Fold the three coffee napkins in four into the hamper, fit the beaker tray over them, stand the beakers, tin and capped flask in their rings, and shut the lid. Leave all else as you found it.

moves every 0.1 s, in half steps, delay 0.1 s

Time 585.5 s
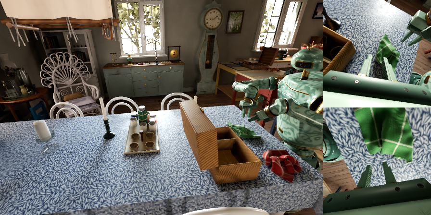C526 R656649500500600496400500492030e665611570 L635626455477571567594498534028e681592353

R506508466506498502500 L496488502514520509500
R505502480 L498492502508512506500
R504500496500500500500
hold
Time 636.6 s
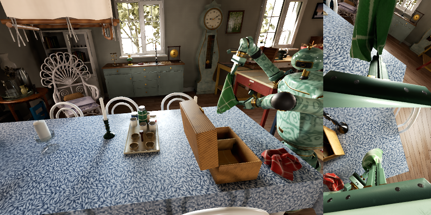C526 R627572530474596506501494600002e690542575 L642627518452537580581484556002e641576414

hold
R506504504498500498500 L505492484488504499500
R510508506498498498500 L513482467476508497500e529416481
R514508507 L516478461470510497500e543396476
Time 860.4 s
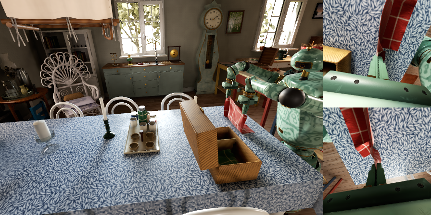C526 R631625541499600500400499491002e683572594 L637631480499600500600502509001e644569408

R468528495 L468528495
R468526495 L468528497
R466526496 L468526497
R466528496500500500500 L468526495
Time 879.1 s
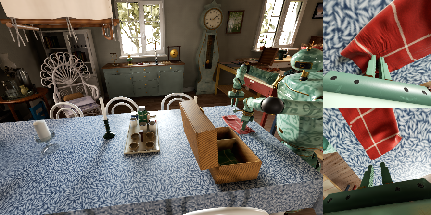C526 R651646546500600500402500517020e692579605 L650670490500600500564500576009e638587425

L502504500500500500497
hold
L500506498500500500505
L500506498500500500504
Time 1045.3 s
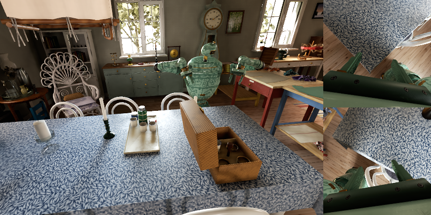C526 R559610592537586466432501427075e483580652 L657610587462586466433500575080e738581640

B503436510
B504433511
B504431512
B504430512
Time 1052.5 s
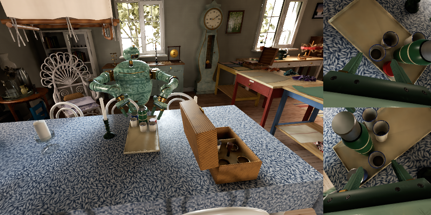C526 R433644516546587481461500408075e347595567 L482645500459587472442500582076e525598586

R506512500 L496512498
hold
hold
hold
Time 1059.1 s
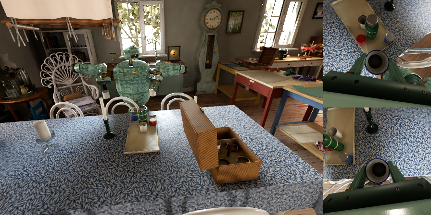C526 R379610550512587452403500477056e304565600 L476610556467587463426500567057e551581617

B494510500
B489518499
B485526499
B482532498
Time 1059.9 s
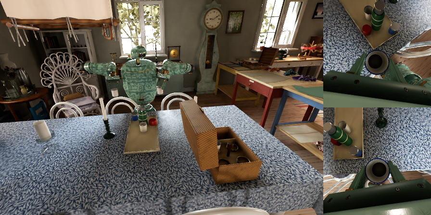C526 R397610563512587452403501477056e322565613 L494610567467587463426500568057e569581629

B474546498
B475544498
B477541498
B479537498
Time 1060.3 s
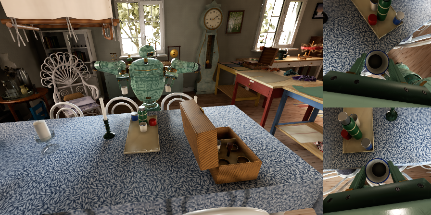C526 R415609575511587452402500478056e341565625 L513610579466587463427500568057e588581640

B482532498
B485525499
B489518499
B494510499
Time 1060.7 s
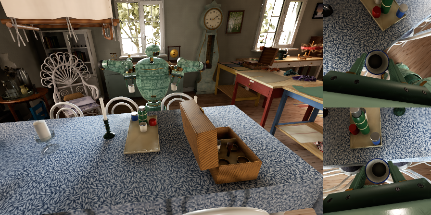C526 R429609584511587452402500479056e356565635 L527610588466587463427500568057e603581648

B498504500
B500504500
B500508499
B500514498
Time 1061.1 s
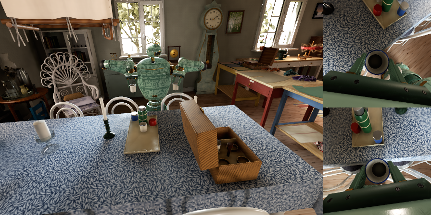C526 R431610585511587452402501479056e358565636 L528610589466587464427500569057e605581649

B500519497
B499523496
B499528495
B499533495
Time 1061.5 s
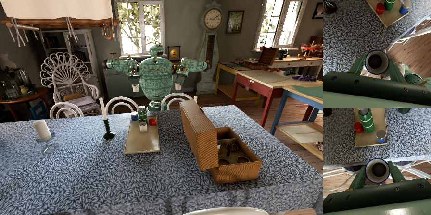C526 R438610586511587452402501480056e364565638 L535610589466587464428500569057e612581648

B499537495
B498541494
B498546493
B498549492
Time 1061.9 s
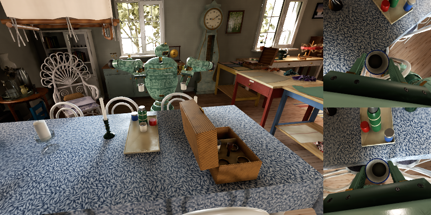C526 R451610587510587451402501481056e379565640 L549610589465587464429500570057e626581647

B498552492
B498555492
B499558491
B498560491
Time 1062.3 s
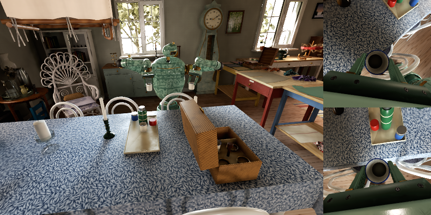C526 R473610590509587451401501484056e405565645 L571610588464587465431500572057e653581644

B498562491
B498564490
B498565490
B498566490
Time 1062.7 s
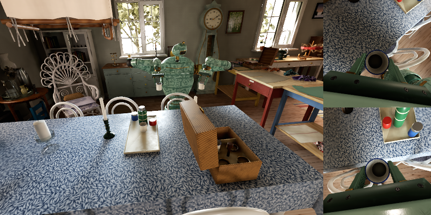C526 R497610591507587451401501487056e430565648 L594610587463587466433500574057e678581640

B498566490
B498566490
B498566490
B498565490
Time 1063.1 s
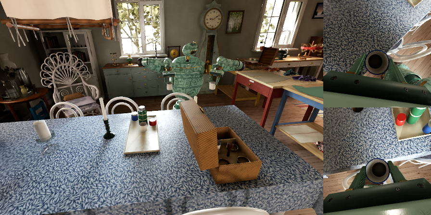C526 R522610592506587451401501490056e457565651 L619610585462587468435500576057e704581636

B498564490
B498562491
B498560491
B498558491
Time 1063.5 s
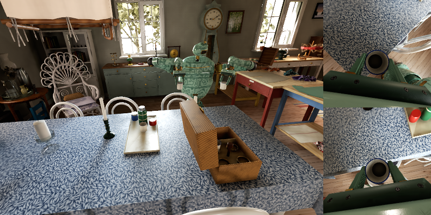C526 R543610592504587450400500492056e476565653 L640610583461587468437500578057e723581632

B498556492
B498552492
B498549492
B498546493
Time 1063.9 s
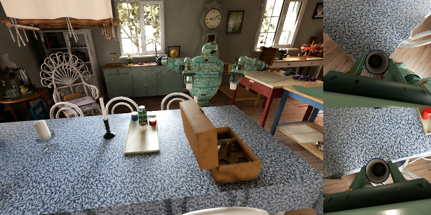C526 R564609592503587450400500495056e499565654 L660610580460587470439500579057e745581627

B499542494
B499537495
B499533495
B499529495
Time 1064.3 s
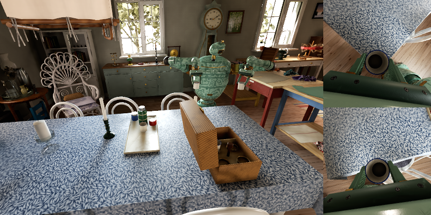C526 R580610591502587450400500497056e516565655 L676610577460587470441500580057e761581623

B499524496
B499519497
B499515498
B500510499
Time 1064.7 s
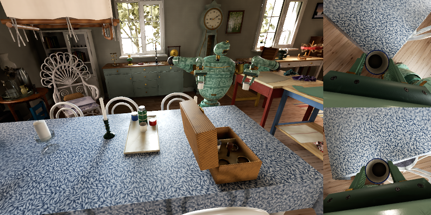C526 R589610591501587450400500498056e526565655 L685610576460587471442500581057e771581620

hold
B500503497
B499506492
B499511486
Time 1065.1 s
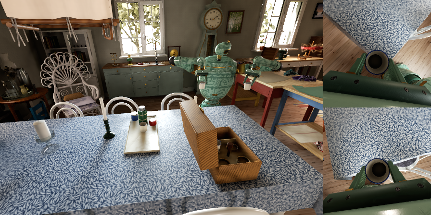C526 R591610591501587450400501498056e529565655 L687610575460587471442500581057e774581619

B499517481
B498523474
B498528467
B498532462
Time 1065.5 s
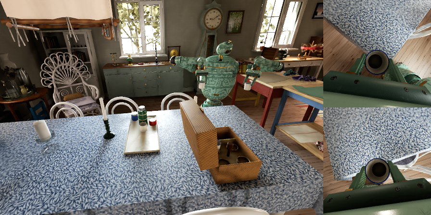C526 R592610594499587450400501504056e533565662 L687610573458587473447500585057e775581612

B498537457
B498542451
B499546446
B499550442
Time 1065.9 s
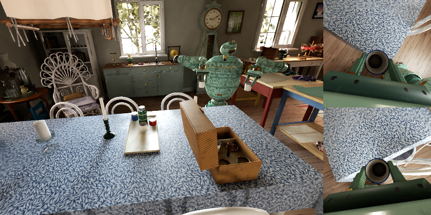C526 R594610603491587451402501519056e548565681 L685610568455587480460500592057e778581590

B498553439
B498556435
B499558432
B499560430
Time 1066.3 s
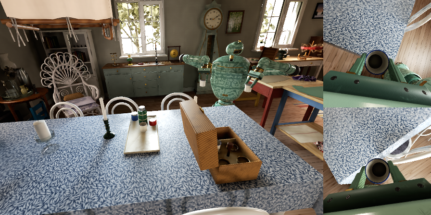C526 R598609613482587453407501537056e568565698 L681609561451587489478500597057e777581565

B498562428
B498564426
B499564425
B499564425
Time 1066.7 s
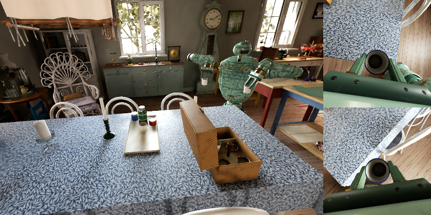C526 R605609622474587458416501554056e588565710 L676609556450587498497500600057e772581545

R498500500500502500500 B499564426
B499563427
R502498500 B499562428
B498560430
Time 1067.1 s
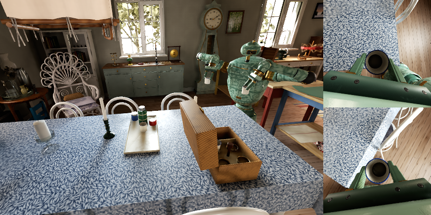C526 R615609631464587466432501574056e625565721 L668609549451587510521500598057e757581512

B498558433
B499555436
B499552439
B498549443
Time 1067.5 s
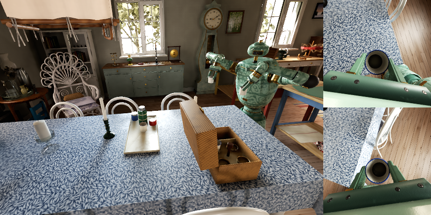C526 R625609637458587474448500585056e652565723 L661609546454587520540500591057e741581492

B498545448
B498541453
B498536458
B498531463
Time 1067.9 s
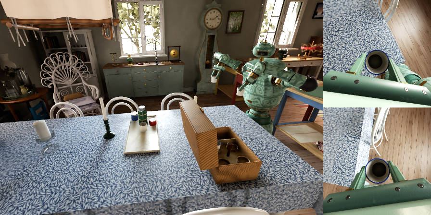C526 R634609639454587481462501592056e672565721 L655610544458587527554500584057e727581480

B499527469
B499522475
B499516481
B499511487
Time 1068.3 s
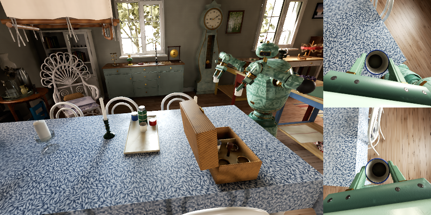C526 R638610640453587485470500595056e683565719 L652610544460587530561500579057e718581474

hold
B500503498
B501506500
B502512500
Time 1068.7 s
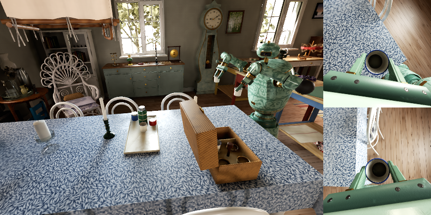C526 R640610641452587485472501596056e684565718 L651609544461587531562500578057e717581473

B503519500
B504525500
B505530499
B506536499
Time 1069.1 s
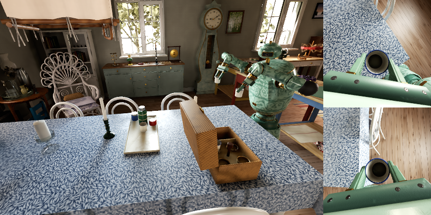C526 R639610633452587485472501596056e684565711 L651609536461587531562500578057e717581465

B507541499
B508546499
B508551499
B509556498
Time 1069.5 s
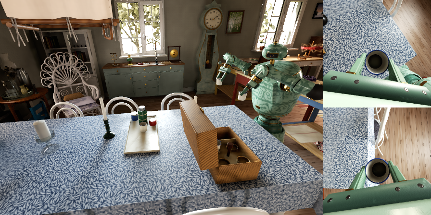C526 R638610616452587485472501596056e683565693 L649609519461587531563500578057e715581448

B510559498
B510563499
B510566499
B511568498
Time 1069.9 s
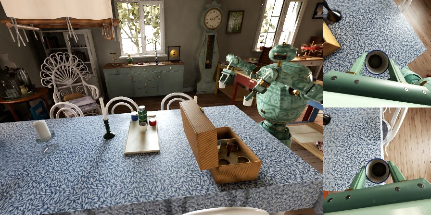C526 R637610587452587486472501596056e682565661 L647610491461587531563500578057e713581415

B512570498
B512572498
B512573498
B512573498
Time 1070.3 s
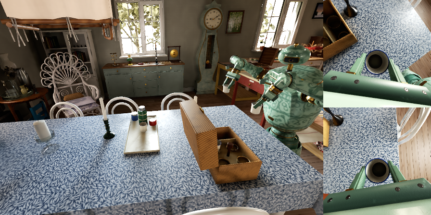C526 R635610561452587486473501596056e681565638 L645610464461587531563500577057e711581392

B512573498
B512573498
B512572498
B511570499
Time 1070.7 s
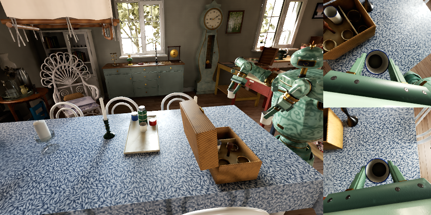C526 R633610526452587486474501596056e679565599 L643610429462587532564500577057e707581353

B511568499
B511566498
B510562498
B509559499
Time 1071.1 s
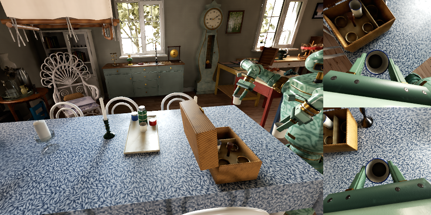C526 R631610497452587487474500597056e678565571 L640610400462587532564500577057e704581325

B509555499
B508550498
B507546499
B507541499
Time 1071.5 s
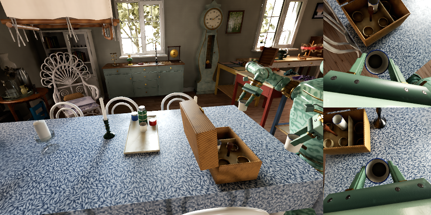C526 R630609477452587487474500597056e677565554 L638610380462587532565500576057e703581307

B506535499
B505530499
B504524499
B503518500
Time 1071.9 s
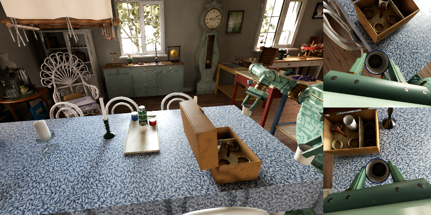C526 R629610462452587487475500597056e676565538 L637610365462587532565500576057e701581292

B502512500
B501506500
hold
hold
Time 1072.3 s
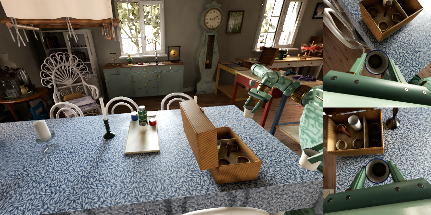C526 R628610456452587487475500597056e675565532 L636610359462587532565500576057e700581286

hold
hold
L473500523500496500500
L446502546500492500500
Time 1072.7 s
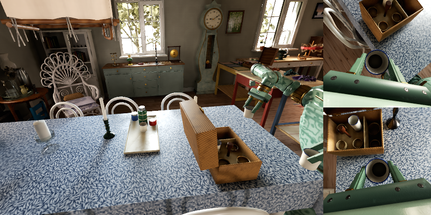C526 R628610456452587487475501597056e675565532 L637610359462587532565500576057e700581286

L432504557500492500500
L432504557500492502500
L434502555502490502500
L434502555502490502500
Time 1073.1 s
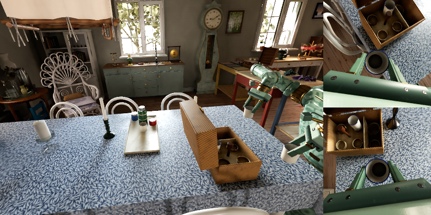C526 R628610456452587487475500597056e675565532 L622611371461587529560500580057e682577298

L434504557500490502500
L434504555500492502500
L432506541
L431510525502498502500
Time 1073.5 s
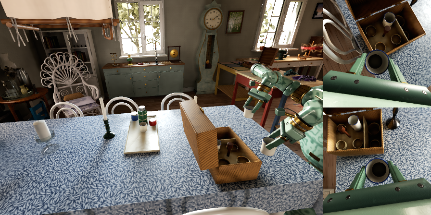C526 R628610456452587487475500597056e675565532 L609612382459587527555500583057e673576308

L431512517
L431512517
L431510519
L431512519
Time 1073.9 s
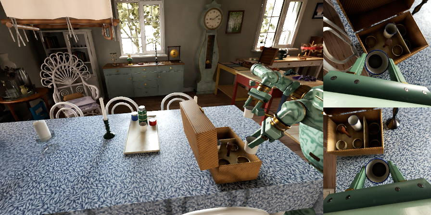C526 R628610456452587487475500597056e675565532 L595615387459587527555500584057e665579319

L431512517
L435514517
L451520514
L464528510
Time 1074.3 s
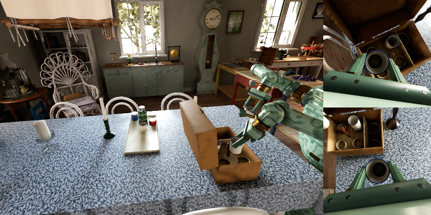C526 R628610456452587487475500597056e675565532 L578619391459587527555500584057e658583334

L472532507
L476534505
L484530503
L494528502
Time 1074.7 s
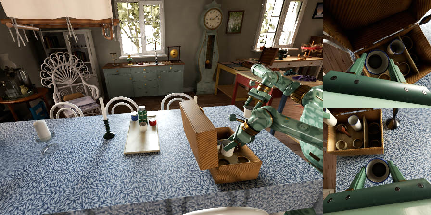C526 R628610456452587487475501597056e675565532 L573626393458587527554500584057e656588339

L500526500e500508498
L500528498
L500528498
L500526500
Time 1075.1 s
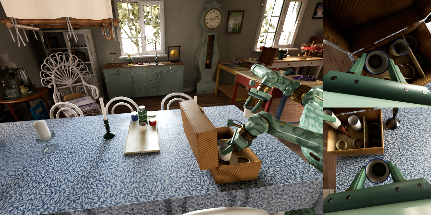C526 R628609456452587487475501597056e675565532 L572632393458586527554500584057e656590338

L500514500
hold
hold
L502498500
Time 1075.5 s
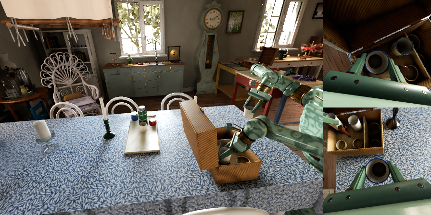C526 R628610456452587487475501597056e675565532 L572635393458586527554500584057e656592338

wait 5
L504500498
L504504496
L504506496
L502506498
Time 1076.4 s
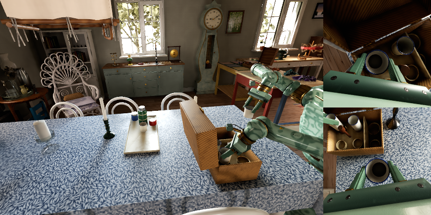C526 R628610456452587487475501597056e675565532 L572636393458586527554500584057e656592338

L502506498
L500504500
L500504500
L502504500
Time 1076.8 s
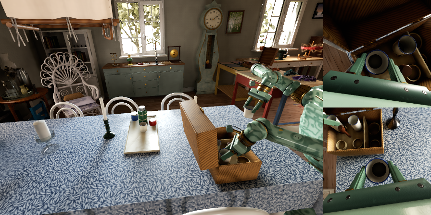C526 R628610456452587487475501597056e675565532 L572638392458586527554500584057e656593337

L502506500
L502504500
L502504500
L502504500
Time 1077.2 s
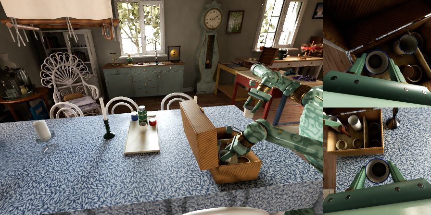C526 R628610456452587487475501597056e675565532 L572639392458586527554500584057e656594337

L500506500
L500506500
L502504500
L502504500
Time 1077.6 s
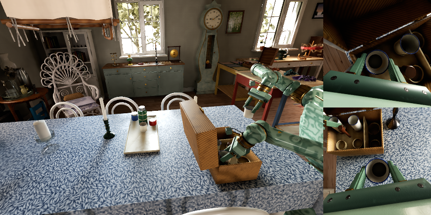C526 R628610456452587487475501597056e675565532 L572641392458586527554500584057e656595337

L502504500
L502504500
L502504500
L500504500
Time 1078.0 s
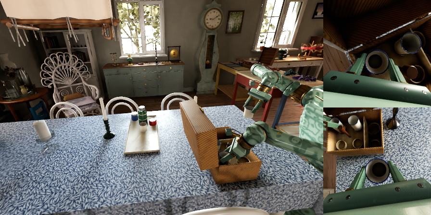C526 R628610456452587487475501597056e675565532 L572642392458586527554500584057e656595337

L500506500
L502506500
L502498500
hold
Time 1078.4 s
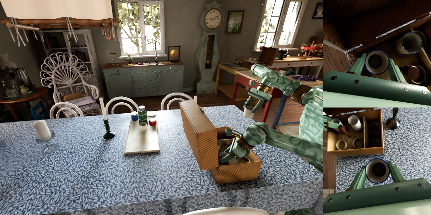C526 R628609456452587487475501597056e675565532 L572642392457586527554500584057e656596337

hold
hold
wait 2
L502498500500500500510
L502498500500500500508
